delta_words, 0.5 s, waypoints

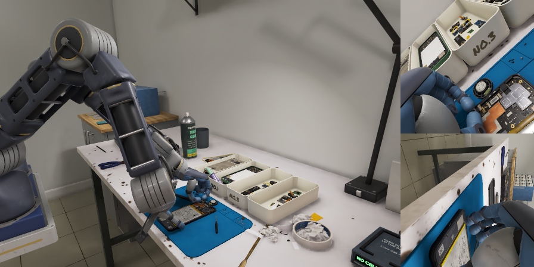R -94 403 633, 44 82 37, -61 -3 79, 68, tips 13 -1 105, 18 81 105, 3 77 105, -10 75 102. L -14 410 728, 13 98 -12, -81 4 -58, 0, tips 15 -28 90, 16 -45 92, 5 -37 57, -9 -35 50. Camera 418, -1 27 96, 100 5 0

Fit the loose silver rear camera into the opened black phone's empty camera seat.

R right 0 tipaway 0 close 15t500507500i500495501m500501500r500500500 L down 2 near 1 cw 2 tipright 1 close 1t500497499i501503498m500500500r500500500
